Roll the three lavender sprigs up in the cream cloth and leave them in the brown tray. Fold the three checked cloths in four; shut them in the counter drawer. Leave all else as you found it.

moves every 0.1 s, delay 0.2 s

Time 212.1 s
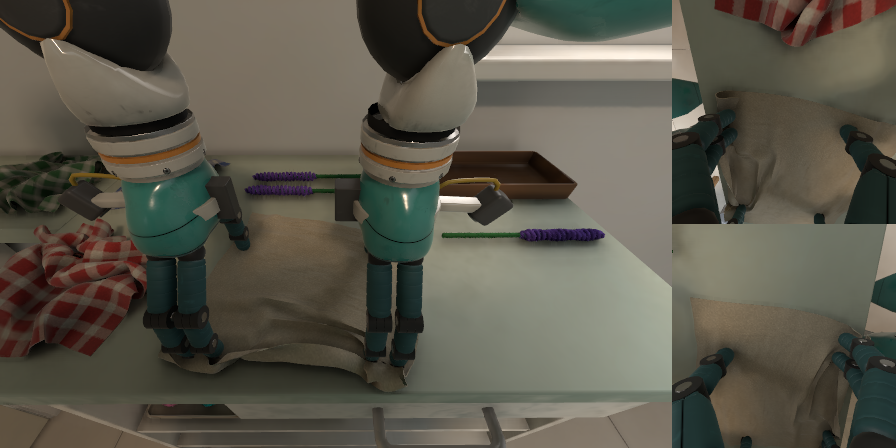C542 R511559289500600498499498400114t500434645i512568646m488564647e584482284 L470558292500600498502502600117t500572643i512438646m488438647e408459284 E500542

R500501497t500495500i500504500m500505500 L500501497t500502501i500493500m500493500
R500500497t500498500i500501500m500499500 L500501497t500500501i500499500m500499500
R500500497t500493500i500506500m500505500 L500501496500500500500t500505500i500494500m500493500
R500501498t500495500 Lt500504500
L499501498t500504500i500496500
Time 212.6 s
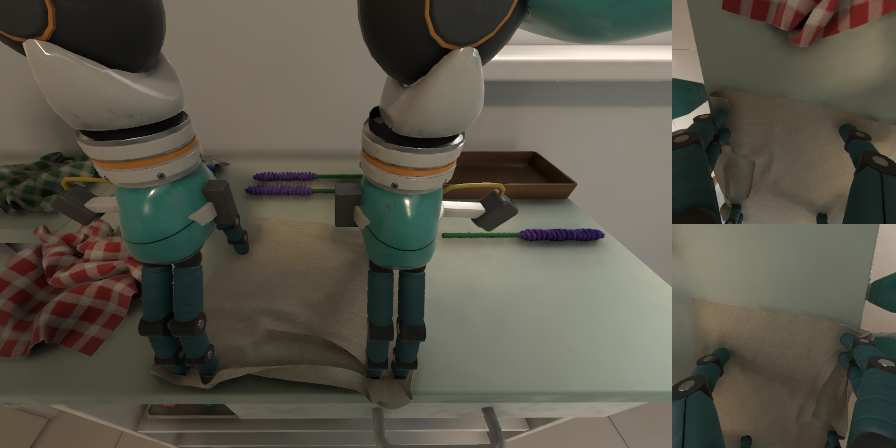C542 R511559287500600499499499400122t500430645i512569646m488569647e584482284 L470558290500600498501502600123t500571645i512432646m488432647e408459284 E500542

Rt500499500 Lm500499500
L500501500
hold
Lt500499500
Lt500498500
R500500499502500500500 L500500500501500500500
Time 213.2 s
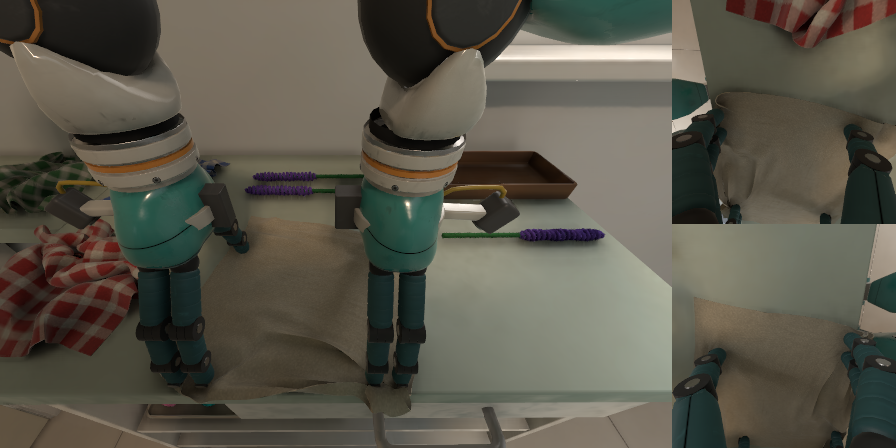C542 R511559287500600499499499400126t500426645i512573646m488573647e584483284 L470558289500600498502502600126t500576645i512427646m488427647e408459284 E500542

R500499499504500500500t500502500i500498500m500498500 L500499499503500500500t500497501i500502500m500502500
R500499499t500503501i500498501m500498501 L500499499503500500500t500497502i500503501m500502501
R500500499t500506502i500495502m500495502 L500500499502500500500t500494502i500505501m500504501
R500501499501500500500 L500500499
R500501498t500499500i500499500m500499500 L500500498t500497499i500505500m500504499
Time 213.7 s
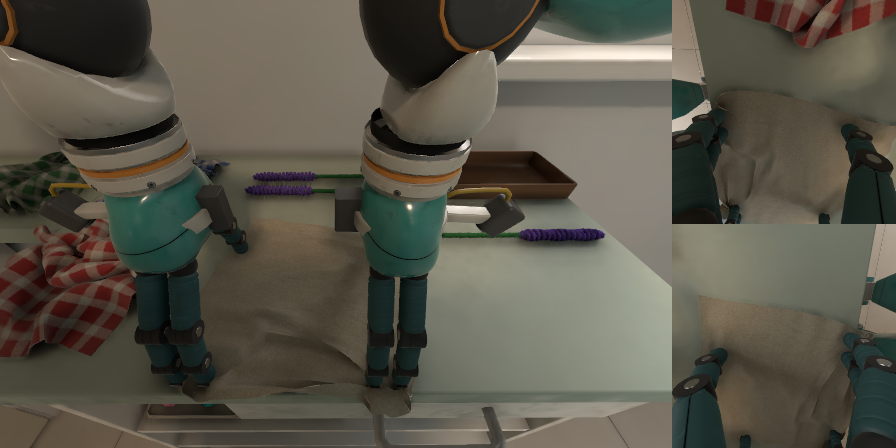C542 R511559286500600502499502400126t500428646i512572647m488573646e585482284 L470558289500600502501498600126t500573646i512429647m488428647e408458284 E500542

R500501497t500502499i500497500m500496500 L500500497t500499498m500503499
R500501496t500503498i500496499m500495499 L500501496t500497498i500504499m500503499e502497501
R500501495t500505500i500499500m500498500 L500500495i500504500m500504500e502497501
R500501496t500502501i500498501m500498501 L500500495t500496500i500504500m500505500
R500501496t500502500i500496500m500496500 L500500496t500497500i500505500m500505500
